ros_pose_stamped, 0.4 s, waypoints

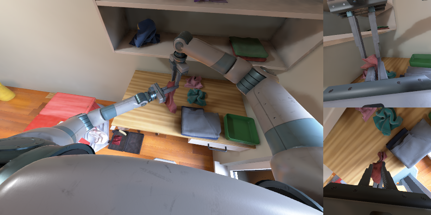R 652 17 1128, 6 4 -100, -79 -61 -7, 33. L 647 2 1095, 62 -79 -3, -79 -61 -10, 5. Base. Head 10 58. Camera 125 13 1643, 52 9 -85, 17 -98 0
right_pose: {position: {x: 0.6516, y: 0.0170, z: 1.1280}, orientation: {x: -0.898, y: 0.438, z: -0.015, w: 0.032}}
right_gripper: {position: 0.0329}
left_pose: {position: {x: 0.6467, y: 0.0024, z: 1.0948}, orientation: {x: 0.630, y: -0.347, z: 0.639, w: 0.273}}
left_gripper: {position: 0.0050}
base: {forward: 0.0000, left: 0.0000, turn_left: 0.000}
head: {pan: 0.174, tilt: 1.013}

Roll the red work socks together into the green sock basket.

right_pose: {position: {x: 0.6460, y: 0.0127, z: 1.1263}, orientation: {x: -0.898, y: 0.438, z: -0.014, w: 0.031}}
right_gripper: {position: 0.0161}
left_pose: {position: {x: 0.6466, y: 0.0021, z: 1.0950}, orientation: {x: 0.629, y: -0.347, z: 0.639, w: 0.273}}
left_gripper: {position: 0.0063}
base: {forward: 0.0001, left: 0.0000, turn_left: 0.000}
